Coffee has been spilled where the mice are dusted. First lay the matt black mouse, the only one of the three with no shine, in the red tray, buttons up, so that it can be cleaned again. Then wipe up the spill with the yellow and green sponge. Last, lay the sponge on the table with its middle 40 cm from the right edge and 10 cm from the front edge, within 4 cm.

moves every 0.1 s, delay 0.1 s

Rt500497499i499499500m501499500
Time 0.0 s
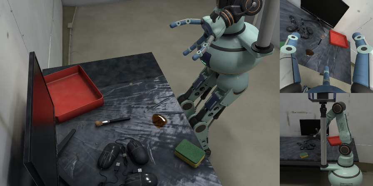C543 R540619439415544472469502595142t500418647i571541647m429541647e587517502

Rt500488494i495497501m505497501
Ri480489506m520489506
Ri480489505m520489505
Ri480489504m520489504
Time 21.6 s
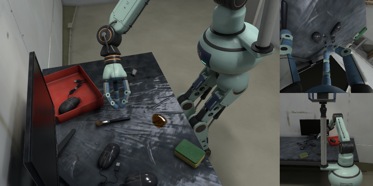C543 R482660403514571431509430430065t500401638i510506647m490506647e529562486

R541501474506508477500
R542501474507507478500
R542500473507507478500t500502501
R541500473508507479500
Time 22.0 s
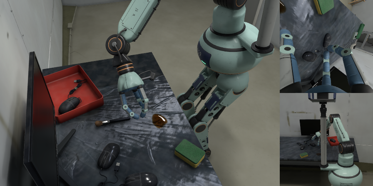C543 R501660392530569435477439424066t500401638i510506647m490506647e533563479

R542501473509507480500
R542503474510507480500t500499499
R539511475512507480500
R536520476513508481500
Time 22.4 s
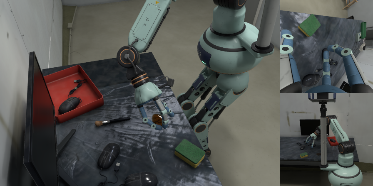C543 R520661380545567441452462421065t500402639i510506647m490506647e538566470

R528530481514509482500
R520536486514509483500
R511530492510507488500
R506520495506505492500
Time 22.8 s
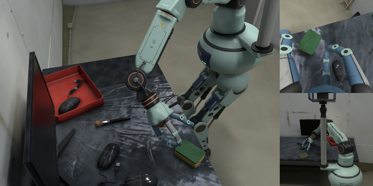C543 R532675373555565448436493423065t500401638i510506647m490506647e539579461

R503509498503503496500
hold
hold
R502506499t500501501
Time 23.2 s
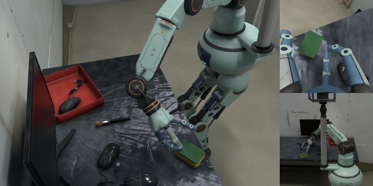C543 R533678372557565449433500425065t500401638i510506647m490506647e539585459

R505513498
R508519497
R508522497
R506522498
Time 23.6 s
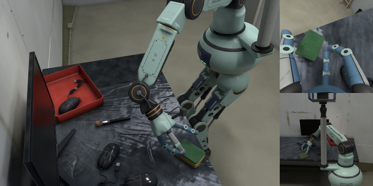C543 R536686371557565449434500425065t500402639i510506647m490506647e539590457

R504519499
R502515499
R500511500
R500506500
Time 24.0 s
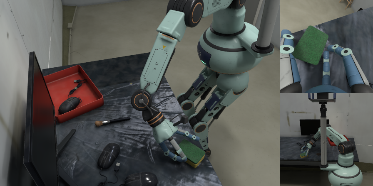C543 R537692370557564449434500425065t500402639i510506647m490506647e539595456

R500502500
hold
hold
Rt500513506i494496497m506496497
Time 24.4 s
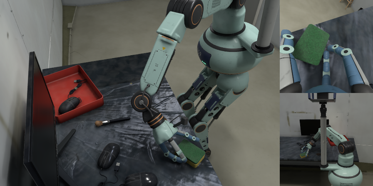C543 R537693370557565449433500425065t500402639i510506647m490506647e539596456

Rt500512505
Rt500520509
Rt500521506m503499499
Rt500520505i497499499
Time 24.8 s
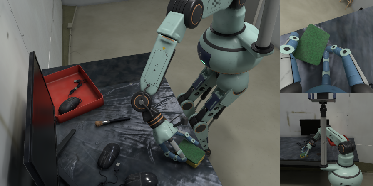C543 R537693370557565449433500425047t500419647i507503645m493502645e539596456

Rt500514502
Rt500514500
Rt500514500
Rt500514499
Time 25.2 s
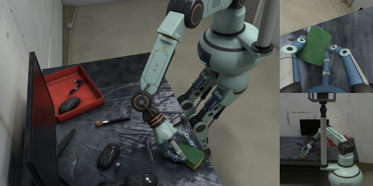C543 R537693370557565449433500425037t500436650i507504645m494504646e539596456

Rt500515498
Rt500515497
Rt500512498
Rm502497498
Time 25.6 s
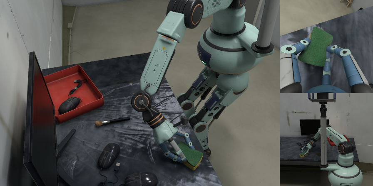C543 R537693370557565449433500425030t500447647i506504645m494505646e539596456

hold
R499497501500501500500
R498491502500503500500
R496485507500506500500
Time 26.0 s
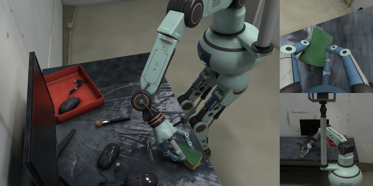C543 R537692371556565448432500426029t500449647i506504646m493506646e539595456

R492483514500510500500
R487485521500514500500
R482492528500516500500
R479498533500517500500
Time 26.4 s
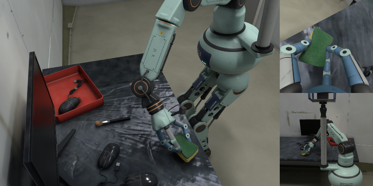C543 R532686378546564439421500439029t500449647i506504646m493506646e538582461

R479501534500517500500
R479501534500517500500
R479500533500518500500
R479500533501517500500
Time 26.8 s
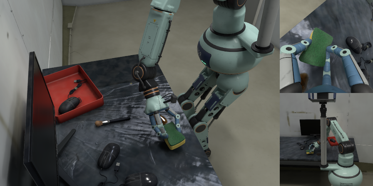C543 R522686392529564429407500462029t500449647i506504646m493506646e534572470

R479501533501517500500
R478501533500518500500
R479500532500517500500
R479501532500517500500
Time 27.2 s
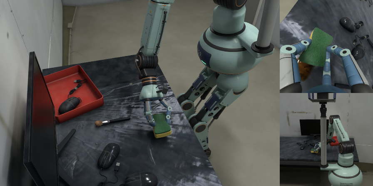C543 R511686407509564424401500489029t500449647i506504646m493506646e531567478

R479502531500517501500
R482505527500515501500
R487511521500512500500
R492516513501509500500
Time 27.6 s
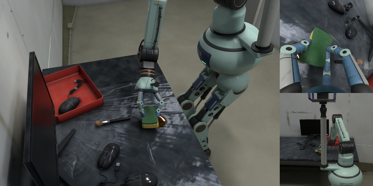C543 R502688420490564424401500512029t500449647i506504646m493506646e528564484

R495516507501506500500
R498512503500503500500
R499505501
R500502500
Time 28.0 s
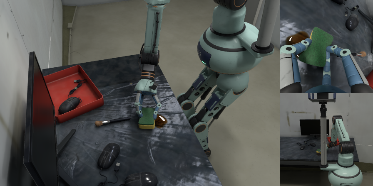C543 R500694423485564425402500520029t500449647i507504646m494506646e526569484

hold
hold
R507501498
R515501497
